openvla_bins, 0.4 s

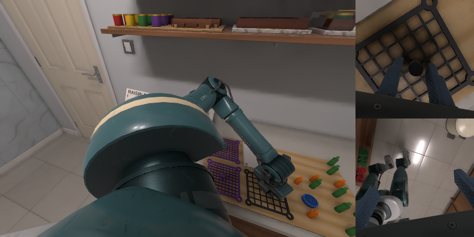R 317 286 -191, 0 79 62, 22 60 -77, 110. L 357 280 541, 31 65 69, 44 55 -71, 34. Base. Head 77 38. Camera 585, 0 -79 -62

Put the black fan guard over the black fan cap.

128 128 128 128 128 128 255 128 128 128 128 128 128 0 128 128 128 128 128
